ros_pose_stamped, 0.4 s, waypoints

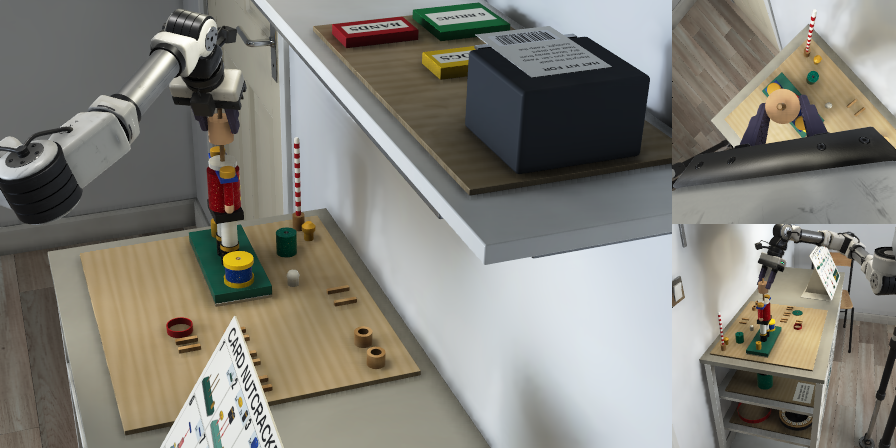R 720 9 295, 25 43 -87, 86 -52 0, 41. Base. Camera 351 -1685 1044, 28 83 -48, 95 -32 -1
pose: {position: {x: 0.7199, y: 0.0089, z: 0.2951}, orientation: {x: -0.842, y: -0.475, z: -0.222, w: 0.128}}
gripper: {position: 0.0412}
base: {forward: 0.0000, left: 0.0000, turn_left: 0.000}

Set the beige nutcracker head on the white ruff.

pose: {position: {x: 0.7200, y: 0.0080, z: 0.2572}, orientation: {x: -0.842, y: -0.475, z: -0.223, w: 0.127}}
gripper: {position: 0.0391}
base: {forward: 0.0001, left: 0.0000, turn_left: 0.000}
